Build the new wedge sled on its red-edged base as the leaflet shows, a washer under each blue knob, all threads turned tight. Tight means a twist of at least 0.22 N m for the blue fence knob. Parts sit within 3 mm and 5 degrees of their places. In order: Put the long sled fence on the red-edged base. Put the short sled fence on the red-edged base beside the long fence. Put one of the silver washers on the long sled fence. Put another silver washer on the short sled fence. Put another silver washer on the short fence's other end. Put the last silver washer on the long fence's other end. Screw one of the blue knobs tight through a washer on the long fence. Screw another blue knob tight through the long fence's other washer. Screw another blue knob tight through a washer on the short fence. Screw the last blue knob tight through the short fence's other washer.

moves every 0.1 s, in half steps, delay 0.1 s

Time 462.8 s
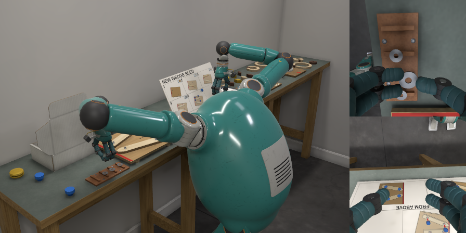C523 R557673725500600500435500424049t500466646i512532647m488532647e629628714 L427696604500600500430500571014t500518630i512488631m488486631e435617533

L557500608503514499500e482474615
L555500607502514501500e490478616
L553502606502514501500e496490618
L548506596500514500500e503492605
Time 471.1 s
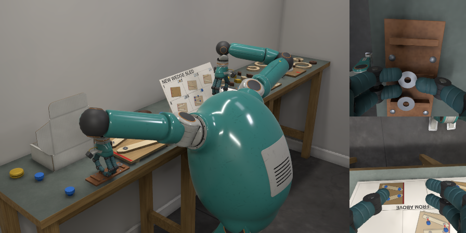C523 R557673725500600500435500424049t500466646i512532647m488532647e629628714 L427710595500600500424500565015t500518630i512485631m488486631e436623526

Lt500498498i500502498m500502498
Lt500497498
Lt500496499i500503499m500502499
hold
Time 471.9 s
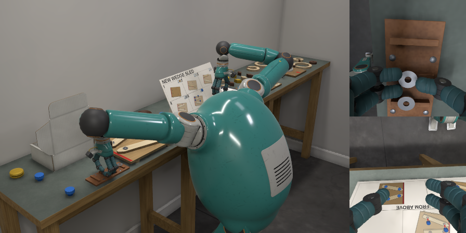C523 R557673726500600500435500424049t500466646i512532647m488532647e629628714 L427709594500600500424500565015t500518630i512485631m488487631e437623526

L501436522e504480508
L504446559501504498500e486468550
L508466596498508499500
L509486618498510499500
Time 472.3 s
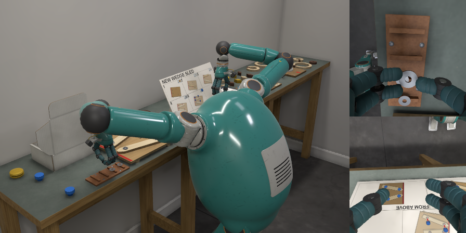C523 R557672725500600500435500424049t500466646i512532647m488532647e629628714 L427697600500600500425500566015t500518630i512486631m488487631e436619529

L510496620500510500500
L511500619502510501500
L511500617502510501500e492490618
L511502619500510500500e500494619
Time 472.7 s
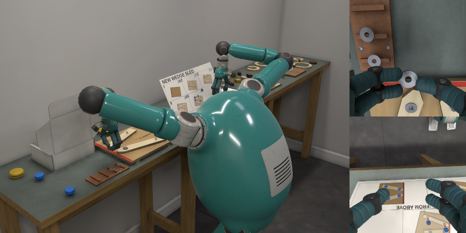C523 R557673726500600500435500424049t500466646i512532647m488532647e629628714 L429695626500600499430501571015t500518630i512486631m488487631e430614555

L509504618500510500500
L510508603502508501500
L507514581502506501500
L504520548502504501500
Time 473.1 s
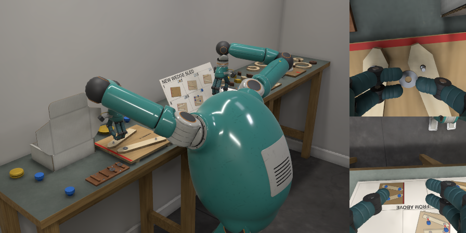C523 R557673726500600500435500424049t500466646i512532647m488532647e629628714 L432696651500600499435501576015t500518630i512486631m488487631e431615580

L500524517
L499514502
hold
hold
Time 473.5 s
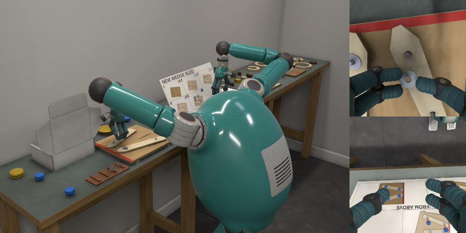C523 R557673725500600500435500424049t500466646i512532647m488532647e629628714 L432700657500600499437501577015t500518630i512486631m488487631e432618587

hold
L494502494
L487502489
L481504482
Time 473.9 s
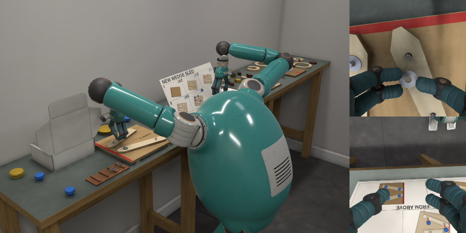C523 R557673726500600500435500424049t500466646i512532647m488532647e629628714 L432700656500600500437500577015t500518630i512486631m488487631e431618586

L478506479
L483508483
L490506492
L497504497
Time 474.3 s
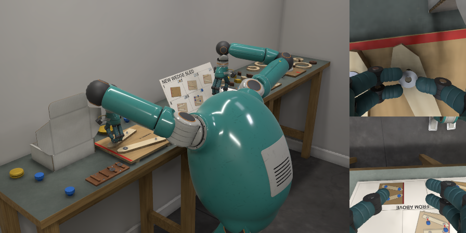C523 R557673725500600500435500424049t500466646i512532647m488532647e629628714 L428702653500600500437500577015t500518630i512486631m488487631e430619583

hold
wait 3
L499502502
L499504502
L500508500
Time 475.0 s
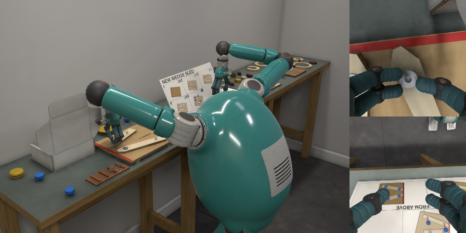C523 R557673725500600500435500424049t500466646i512532647m488532647e629628714 L428702653500600500437500577015t500518630i512486631m488487631e430619582

L500510500t500496498m500502500
L500510500
L500510500
L500510500
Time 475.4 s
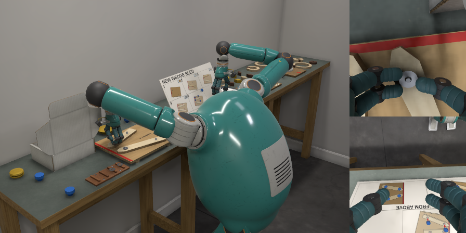C523 R557673725500600500435500424049t500466646i512532647m488532647e629628714 L428704653500600500437500577015t500518630i512486631m488487631e430620583

L500508500
L500500500
hold
hold
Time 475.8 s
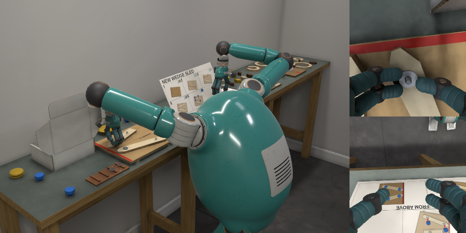C523 R557673725500600500435500424049t500466646i512532647m488532647e629628714 L428705653500600500436500577015t500518630i512486631m488487631e429621583

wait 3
Lt500497498i500503498m500501499
Lt500499500i500501500m500501500
Lt500501500i500499500m500499500
Lt500503500i500497500m500497500
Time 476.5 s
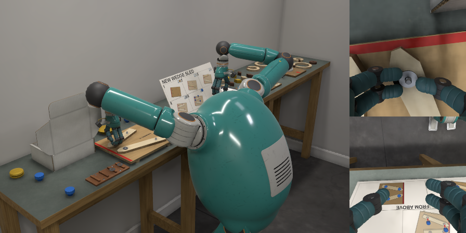C523 R557673725500600500435500424049t500466646i512532647m488532647e629628714 L428705653500600500436500577015t500518630i512486631m488487631e429621583

Lt500504500i500496500m500496500
Lt500505500i500494500m500494500
Lt500504500m500494500
L500498500
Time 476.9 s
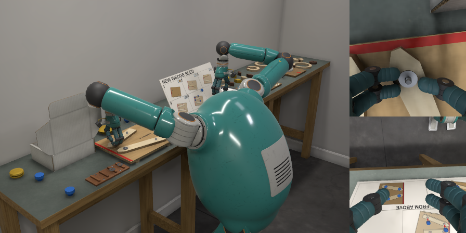C523 R557673725500600500435500424049t500466646i512532647m488532647e629628714 L428705653500600500436500577022t500522630i512482631m488483631e429621583

L500488500t500501500
L501476498t500502500i500497500m500497500
L502462484502498501500t500501500
L503458461500496500500
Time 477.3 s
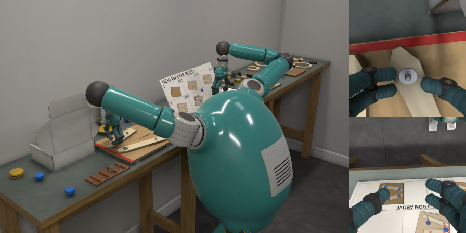C523 R557673726500600500435500424049t500466646i512532647m488532647e629628714 L428702653500600500437500577029t500524630i512479631m488479631e430620582

L507468428500494500500i500499499m500499499
L511484398501490498500
L513494381501488498500
L513498381498488499500
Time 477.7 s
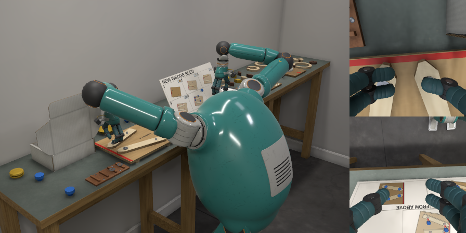C523 R557673726500600500435500424049t500466646i512532647m488532647e629628714 L429696638500600501433499574031t500525630i512477631m488477631e429615566

L513502381498488499500
L513504386498488499500e525508390
L512510400498490499500
L509514421498492499500
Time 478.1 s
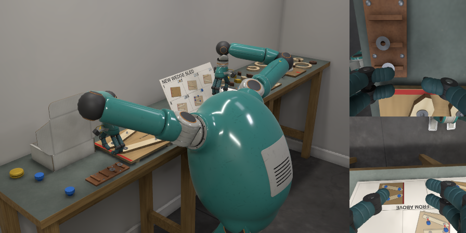C523 R557673726500600500435500424049t500466646i512532647m488532647e629628714 L432696612500600501426499568031t500525630i512477630m488477630e433616541

L504522453
L502524484
L500516500
L499506502
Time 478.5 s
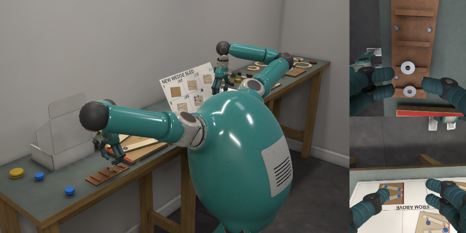C523 R557673725500600500435500424049t500466646i512532647m488532647e629628714 L433700601500600500424500565031t500525630i512477630m488477630e436619530

hold
hold
L500508500
L499518502
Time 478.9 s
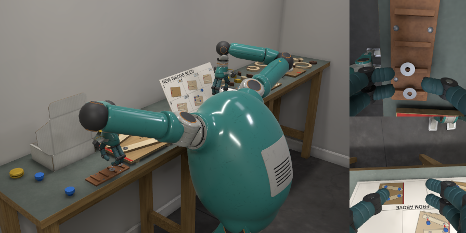C523 R557673725500600500435500424049t500466646i512532647m488532647e629628714 L433701601500600500424500565031t500525630i512477630m488477630e435619530

L501524503
L500526500
L500524500
L500520500
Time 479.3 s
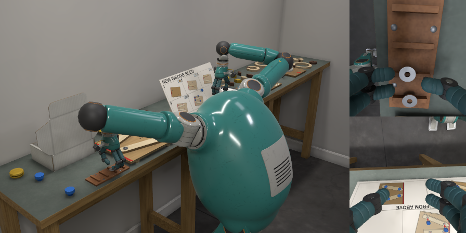C523 R557673725500600500435500424049t500466646i512532647m488532647e629628714 L433706601500600500424500565031t500525630i512477630m488477630e434620532

L500516500
L502514501
L500508500
hold
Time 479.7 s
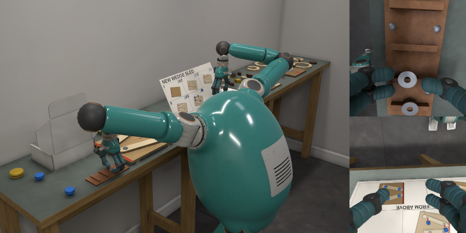C523 R557673725500600500435500424049t500466646i512532647m488532647e629628714 L433710602500600500424500565031t500525629i512477630m488477630e433621533

Lt500495500i500504500m500504500
Li500505500m500505500
Lt500495500
Li500505500m500505500
Lt500498500i500505500m500505500
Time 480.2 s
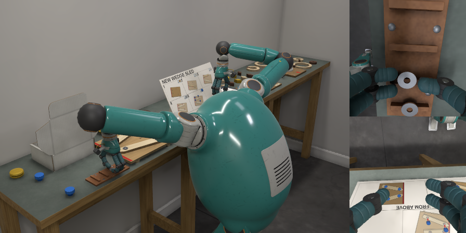C523 R557673725500600500435500424049t500466646i512532647m488532647e629628714 L433710602500600500424500565023t500520629i512481630m488481630e433622533

Lt500498500i500505500m500505500
Lt500497500i500505500m500505500
Lt500496500i500505500m500505500
Lt500501500i500501500m500501500
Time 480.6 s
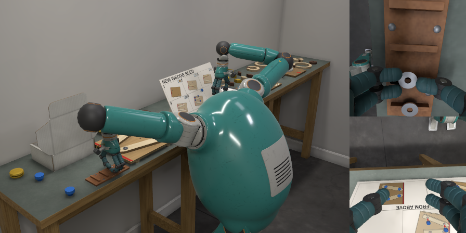C523 R557673725500600500435500424049t500466646i512532647m488532647e629628714 L433710602500600500424500565015t500518629i512486631m488486631e433622533

Lt500498499i500502499m500502499
Lt500497498i500502498m500502498
Lt500496498i500503498m500503498
hold
Lt500496499
hold
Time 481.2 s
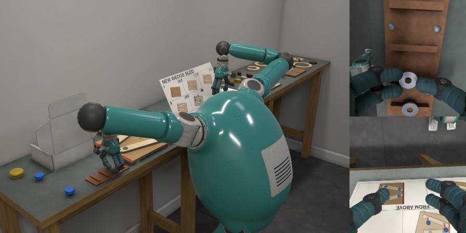C523 R557673725500600500435500424049t500466646i512532647m488532647e629628714 L433710602500600500424500565015t500518629i512486631m488486631e433622533

L500500500
L500488500
L501472503
L502448513e507482498
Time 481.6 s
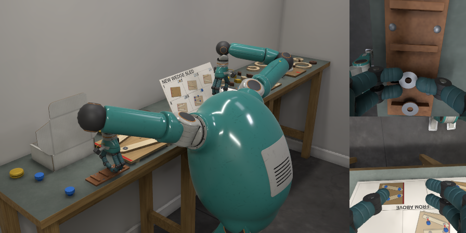C523 R557673725500600500435500424049t500466646i512532647m488532647e629628714 L433709602500600500424500565015t500518630i512486631m488486631e434621533

L503434533500496500500e503472516
L507446570500492500500e488468562
L510472608500490500500e477468606
L513488628500490500500e478474632
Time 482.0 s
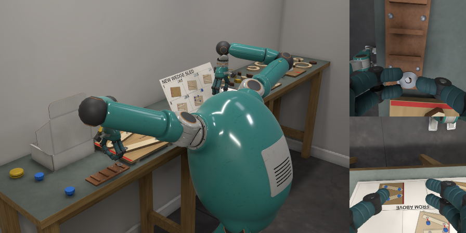C523 R557673725500600500435500424049t500466646i512532647m488532647e629628714 L434697609500600500422500563015t500518630i512486631m488487630e433616538

L515496629500490500500e486484633
L514502626500488500500e494496628
L512500626502488501500e506500625
L513502628502488501500
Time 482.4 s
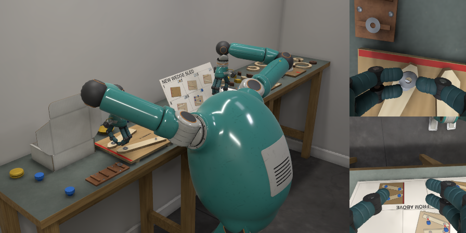C523 R557673726500600500435500424049t500466646i512532647m488532647e629628714 L437695637500600500417500556015t500518630i512486631m488487630e430613567

L514500626502490501500
L514500626502490501500
L515504624502490501500
L513506613502490501500
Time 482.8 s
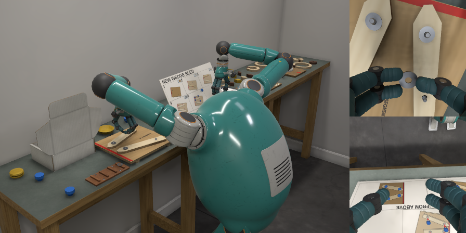C523 R557673726500600500435500424049t500466646i512532647m488532647e629628714 L440696665500600500413500549015t500518630i512486631m488487630e435616593

L509512593501490503500
L505520557
L502522524
L498516506
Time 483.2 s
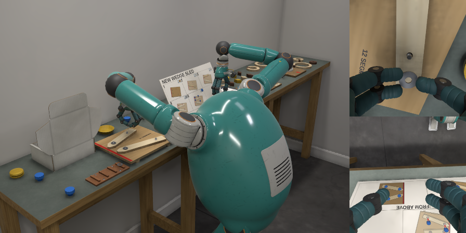C523 R557673726500600500435500424049t500466646i512532647m488532647e629628714 L443698684500600500410500544015t500518630i512486631m488487630e443623612

hold
hold
hold
L496500492
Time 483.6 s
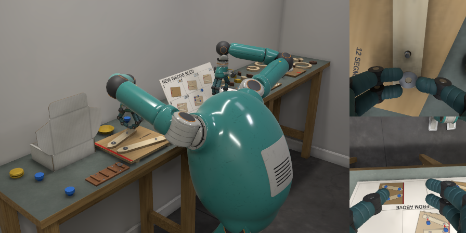C523 R557673725500600500435500424049t500466646i512532647m488532647e629628714 L443700685500600500410499544015t500518630i512486631m488487630e443624612

L493502483501500498500
L491504473
L490506469t500495497i500503499m500503500
L492506476
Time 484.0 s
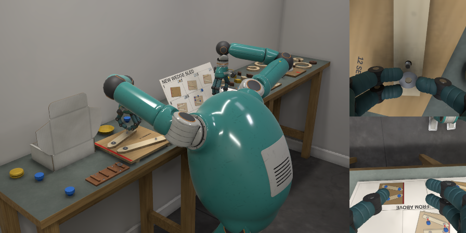C523 R557673725500600500435500424049t500466646i512532647m488532647e629628714 L441701681500600501410500544015t500518630i512486631m488487630e441623609

L496506488
L499506496498500499500
Le505494504
hold
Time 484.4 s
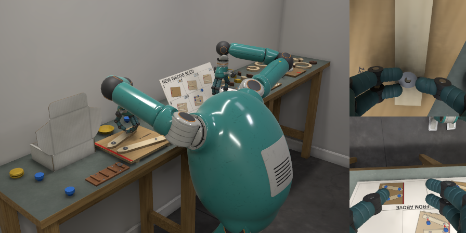C523 R557673725500600500435500424049t500466646i512532647m488532647e629628714 L440702678501600500410501544015t500518629i512486631m488486632e439623606

L500498500
hold
L497500501
L497502501
L499506502499500502500
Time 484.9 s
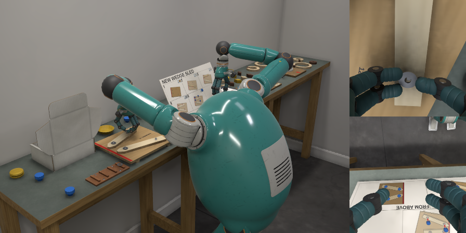C523 R557673725500600500435500424049t500466646i512532647m488532647e629628714 L440702678501600500410501543015t500518629i512486631m488486632e439622607

L500508500
L500510500
L500510500t500496498i500504498m500504497
L500510500
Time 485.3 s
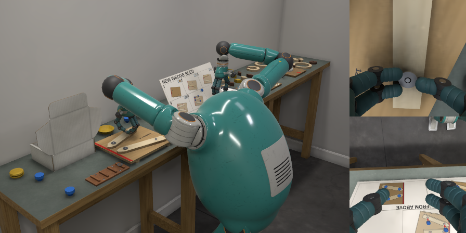C523 R557673725500600500435500424049t500466646i512532647m488532647e629628714 L440703678500600500410500544015t500518629i512486631m488486632e440623607

L500510500
hold
L500500500
hold
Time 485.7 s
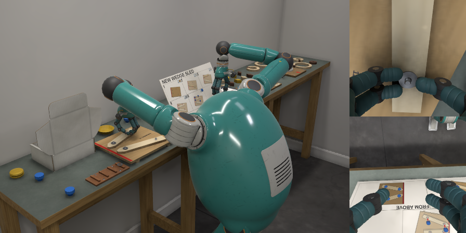C523 R557673725500600500435500424049t500466646i512532647m488532647e629628714 L440705678500600500410500543015t500518630i512486631m488486631e439624608

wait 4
Lt500496498i500503499m500503499
Lt500498499i500501499m500501499
L500500500501500498500t500501500i500499500m500499500
Lt500502500i500498500m500498500
Lt500504500i500497500m500497500
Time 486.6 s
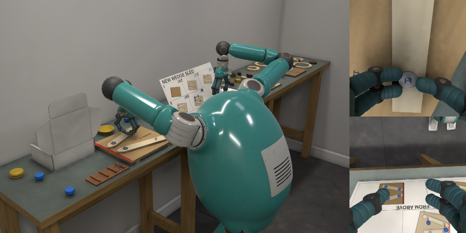C523 R557673725500600500435500424049t500466646i512532647m488532647e629628714 L440705678501600500410500543015t500518630i512486631m488486631e439624608

Lt500505500i500495500m500495500
Lt500504500i500494500m500494500
L500498500
L500488500t500499500
